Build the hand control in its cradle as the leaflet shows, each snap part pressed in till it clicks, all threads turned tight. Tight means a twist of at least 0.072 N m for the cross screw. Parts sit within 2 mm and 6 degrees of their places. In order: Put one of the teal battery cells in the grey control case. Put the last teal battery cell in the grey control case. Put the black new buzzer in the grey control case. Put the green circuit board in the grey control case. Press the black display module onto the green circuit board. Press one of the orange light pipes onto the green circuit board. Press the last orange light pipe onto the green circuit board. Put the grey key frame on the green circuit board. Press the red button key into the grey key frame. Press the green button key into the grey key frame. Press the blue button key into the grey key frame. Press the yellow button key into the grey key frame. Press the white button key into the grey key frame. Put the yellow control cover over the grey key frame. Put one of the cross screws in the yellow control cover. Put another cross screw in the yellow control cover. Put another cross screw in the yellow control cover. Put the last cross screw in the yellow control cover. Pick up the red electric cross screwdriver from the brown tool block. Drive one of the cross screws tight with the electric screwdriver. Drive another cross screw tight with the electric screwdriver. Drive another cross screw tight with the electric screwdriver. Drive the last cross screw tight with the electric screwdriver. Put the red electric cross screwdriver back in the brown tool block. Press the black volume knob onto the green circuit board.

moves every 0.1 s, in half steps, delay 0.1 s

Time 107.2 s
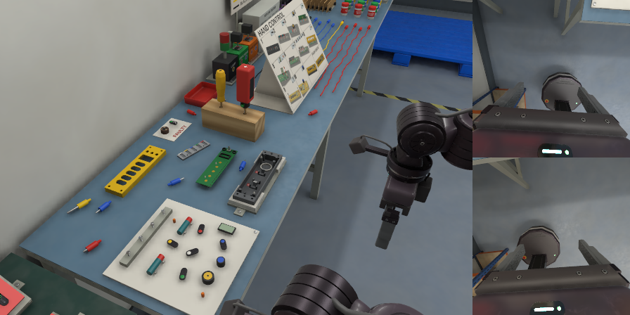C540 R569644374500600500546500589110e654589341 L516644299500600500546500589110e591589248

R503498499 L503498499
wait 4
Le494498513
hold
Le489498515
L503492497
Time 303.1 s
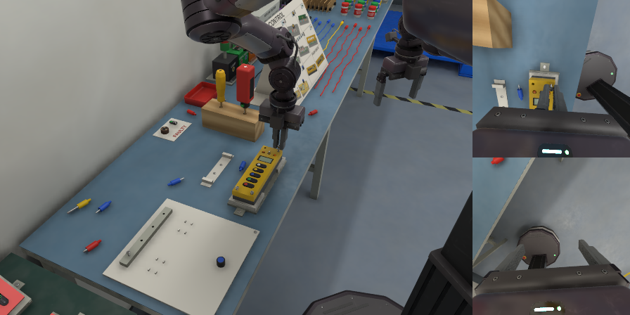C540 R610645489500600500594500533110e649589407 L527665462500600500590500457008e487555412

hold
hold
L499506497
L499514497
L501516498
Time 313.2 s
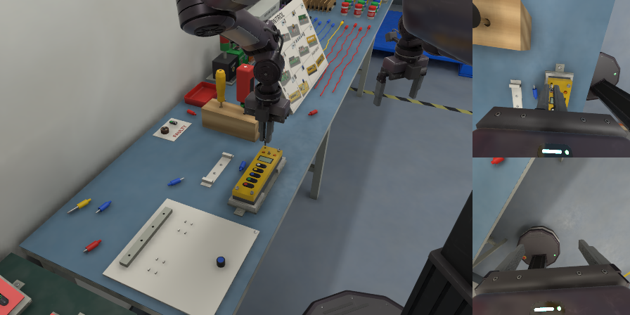C540 R610645489500600500594500533110e649589407 L517662467500600500590500457008e485552412

hold
L503502499
L503508499
L503510499
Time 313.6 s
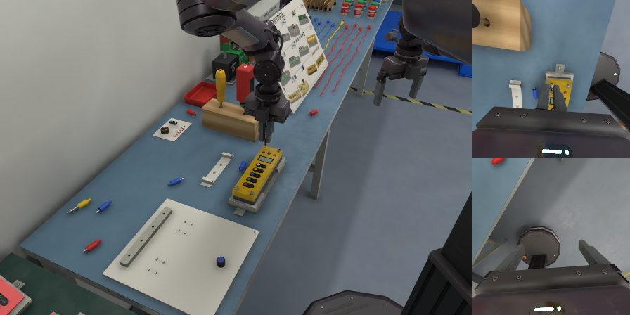C540 R610645489500600500594500533110e649589407 L517663467500600500590500457008e485552413

L501508498
L501506498
hold
hold
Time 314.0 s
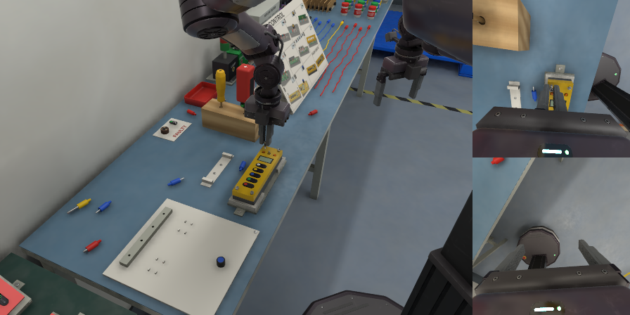C540 R610645489500600500594500533110e649589407 L518665467500600500590500457008e486553413

hold
L501506498
L501514498
L503516499
L502512501
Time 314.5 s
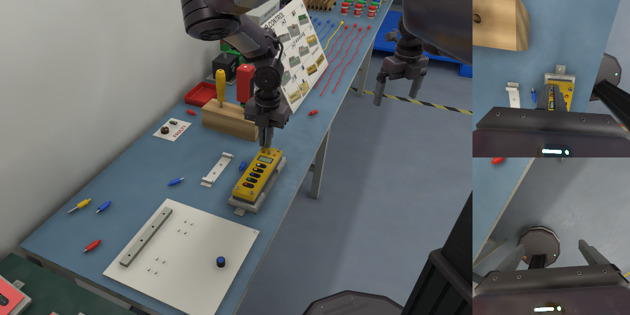C540 R610645489500600500594500533110e649589407 L517667467500600500590500457008e487554413

L501506498
hold
hold
L501500498500500500514
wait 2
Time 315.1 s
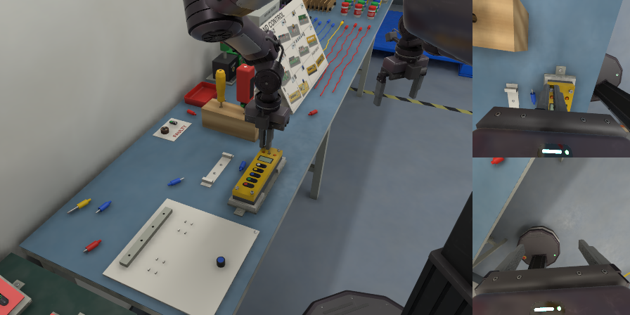C540 R610645489500600500594500533110e649589407 L518668467500600500590500457008e488555413

hold
hold
hold
L501490498
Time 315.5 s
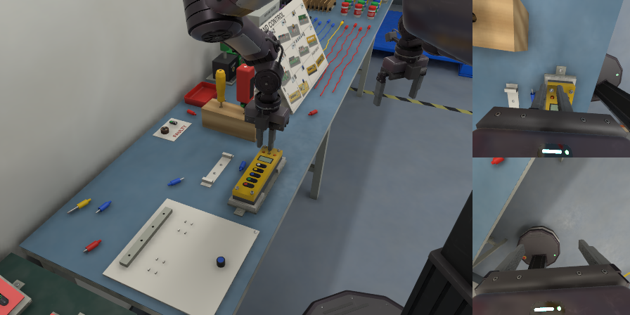C540 R610645489500600500594500533110e649589407 L518669467500600500590500457022e488555413

L501474498
L501452498
L501428498e475466497
L501410498e470458497
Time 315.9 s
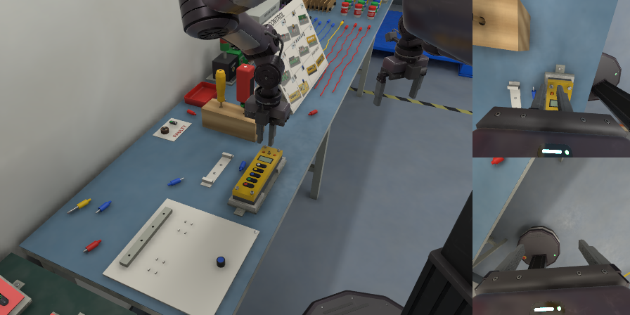C540 R610645489500600500594500533110e649589407 L518663467500600500590500457022e486553412

L503400499
L503398499
L502396501
L498400510e483442512
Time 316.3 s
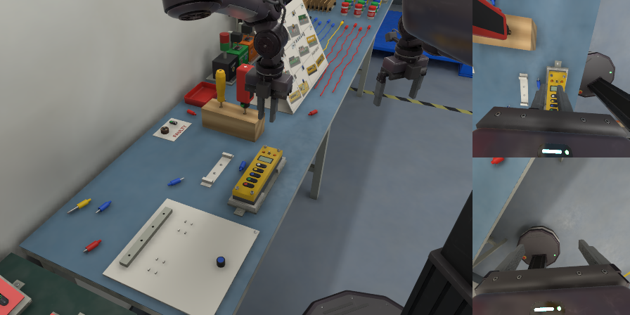C540 R610645489500600500594500533110e649590407 L518642467500600501590501457022e479544410

L490406526e490422531
L482422549e501424540
L475448570e517440550
L465470585e533458562
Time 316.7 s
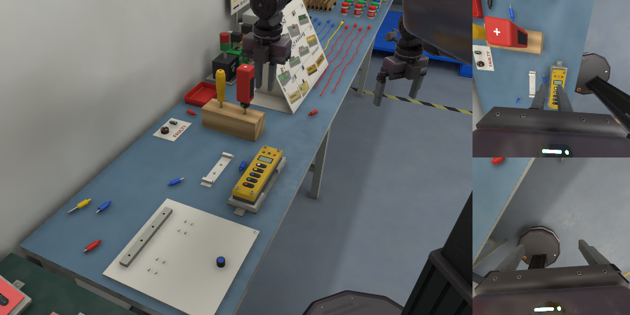C540 R610645489500600500594500533110e649589407 L515622473500600501590501456022e477529415

L462486593e541480559
L464496589500502500500e549494560
L466500583
L474500567
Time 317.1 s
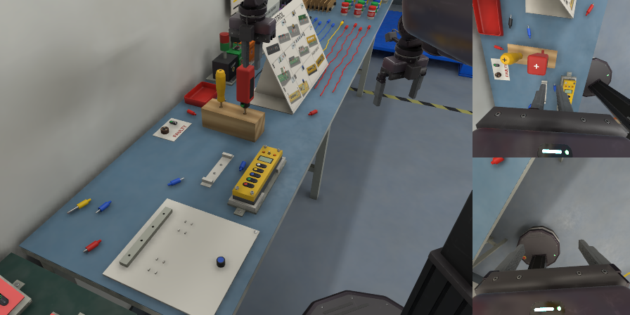C540 R610645489500600500594500533110e649590407 L507619493500600499590500456022e485523427

L482502544
L489504524
L497502507
hold
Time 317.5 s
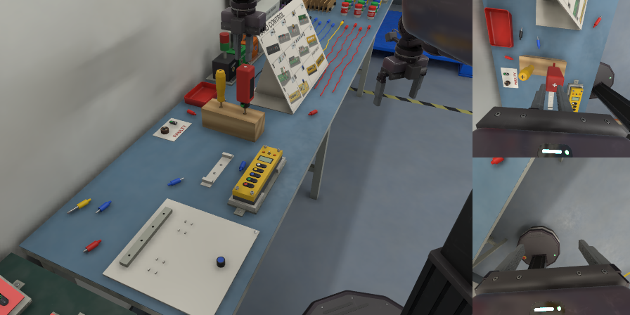C540 R610645489500600500594500533110e649590407 L502619504500600499590500456022e494524435

hold
hold
hold
L501500494
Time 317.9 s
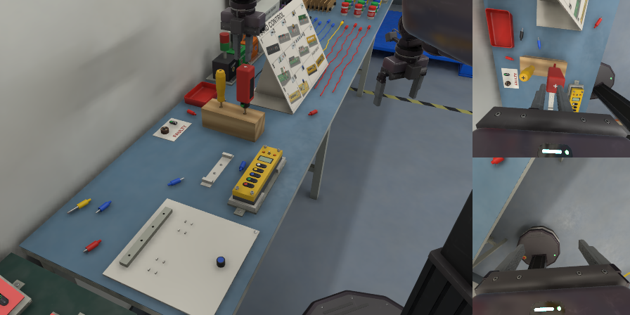C540 R610645489500600500594500533110e649590407 L502620504500600500590500456022e494524436

hold
hold
hold
L505498494500502500540
L510498492500504500540
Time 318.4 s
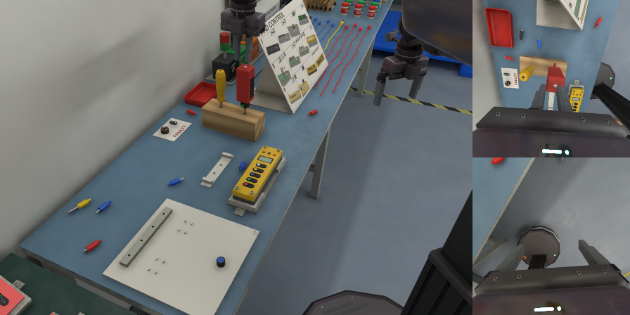C540 R610645489500600500594500533110e649590407 L502620504500600500590500456022e493524435

L510498492500506500540
L510498492500504500540
L508498493500502500500
hold
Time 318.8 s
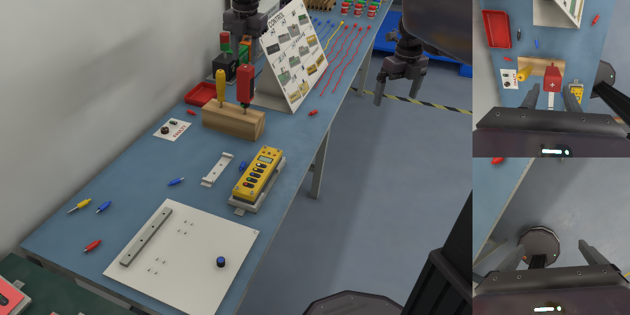C540 R610645489500600500594500533110e649590407 L504620503500600500588500453053e493524434

hold
hold
hold
hold
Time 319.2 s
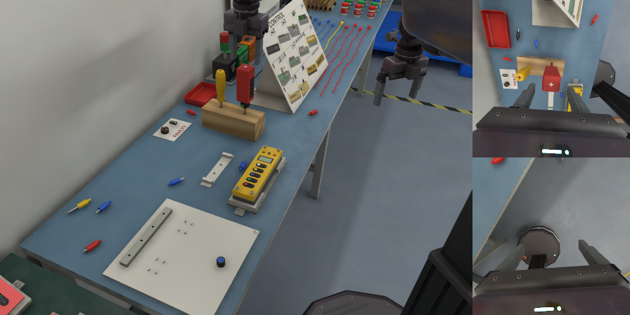C540 R610645489500600500594500533110e649590407 L504620503500600500588500453064e492524434

hold
L501510498
L501524498
L501542498
L501554498
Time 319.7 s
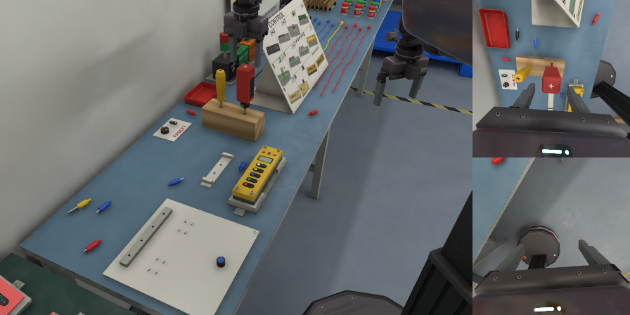C540 R610645489500600500594500533110e649590407 L504623503500600499588500452064e493526435

L502562496
L501560498
L501552498
L502542496
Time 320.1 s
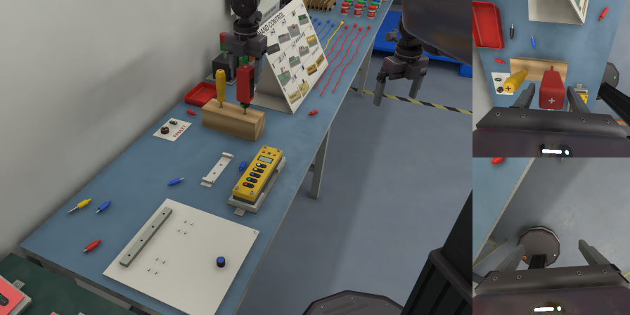C540 R610645489500600500594500533110e649590407 L504636503500600499588500453064e498533437

L502532496
L502520496
L502508496
hold
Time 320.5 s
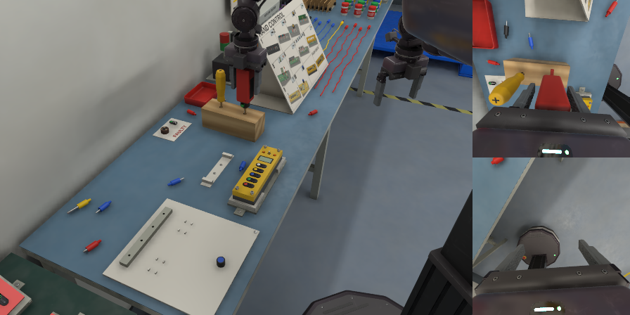C540 R610645489500600500594500533110e649590407 L504644503500600499588500452064e503538438

L502498496
hold
L502498496502500501460
L502498496500500500460
L502498496500500500460
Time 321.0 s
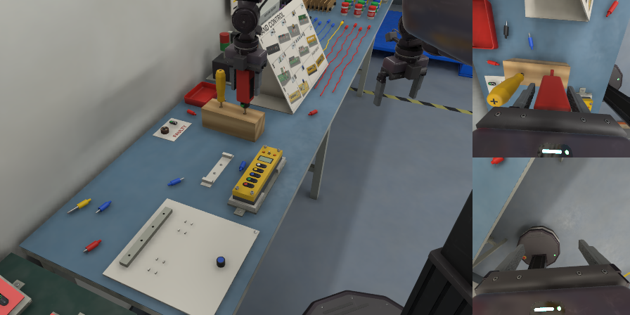C540 R610645489500600500594500533110e649590407 L504644503500600500588500452064e502538438

L502498496
hold
L500496496500500500460
L500496496500500500490
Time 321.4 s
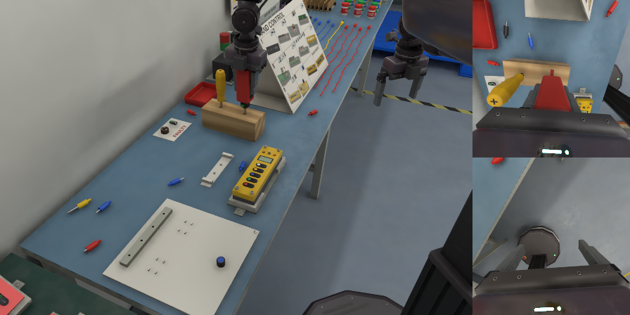C540 R610645489500600500594500533110e649590407 L504644503500600500588500452042e502538438

L502496496500500500490
L502494496500500500490
L502482496
L502464496
L502446496
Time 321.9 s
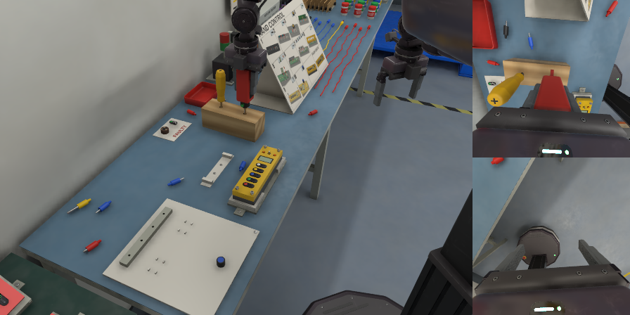C540 R610645489500600500594500533110e649590407 L504643503500600500588500452042e502537437

L502432496e479460497
L502426496
L503426495
L501420487
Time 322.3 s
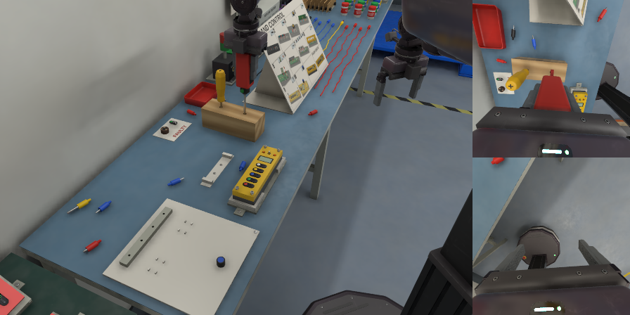C540 R610645489500600500594500533110e649589407 L504630503500600500588500452042e495529435

L499414473e464448477
L497422448e454434466
L496442423e448440450
L493466404
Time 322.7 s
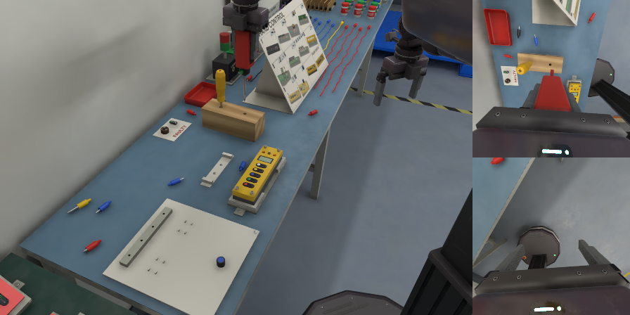C540 R610645489500600500594500533110e649589407 L503613497500600500588500452042e486518429

L494486398
L494496398
L493498400
L494498398
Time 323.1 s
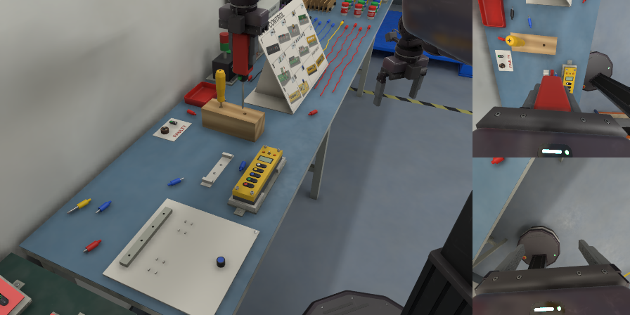C540 R610645489500600500594500533110e649589407 L502609476500600500588500452042e474514413

L496496399e472494421
L497496397
L496496399
L494500398
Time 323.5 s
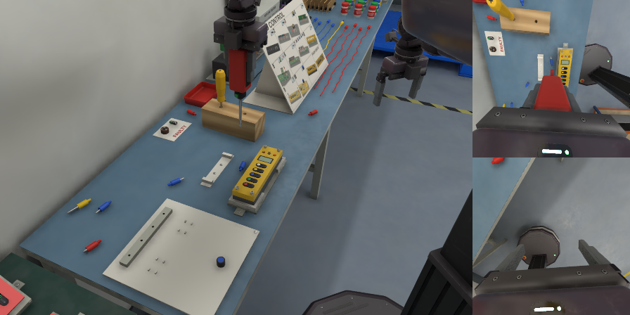C540 R609645489500600500594500533110e649589407 L500609454500600500588500452042e466513393

L493508400
L496526408
L497546420
L498562446
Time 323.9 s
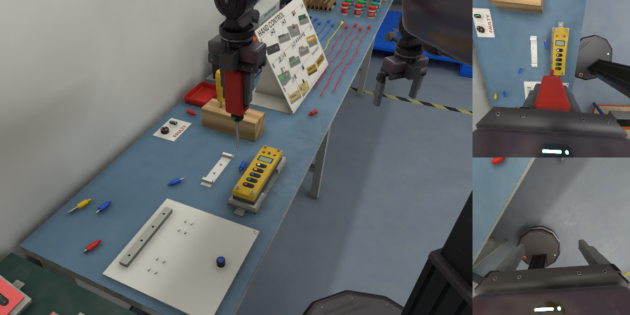C540 R609645489500600500594500533110e649589407 L498612432500600500588500452042e465516372

L501570470
L501558487
L502536496
L503514499
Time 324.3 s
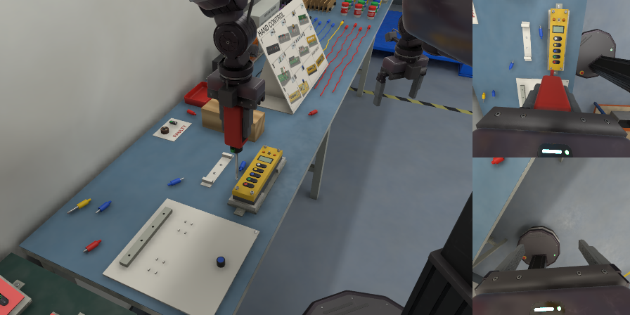C540 R609645489500600500594500533110e648589407 L497626424500600500588500452042e465519369

hold
hold
hold
hold
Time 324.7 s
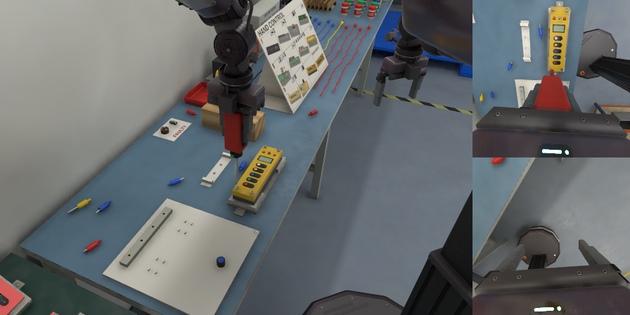C540 R610645489500600500594500533110e649589407 L497629424500600500588500452042e465520370

hold
L504496502
L504496502
hold
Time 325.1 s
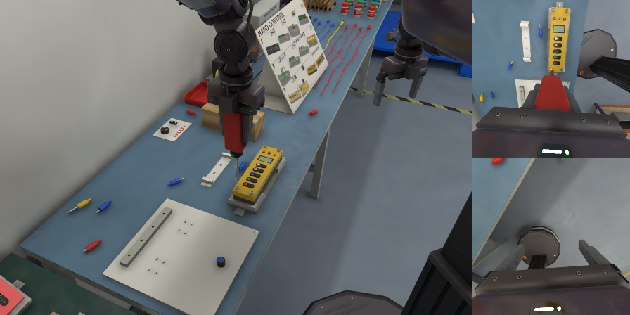C540 R609645489500600500594500533110e649589407 L497629425500600500588500452042e465520370

L503496499
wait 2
L503508499
L504518500
L504520500
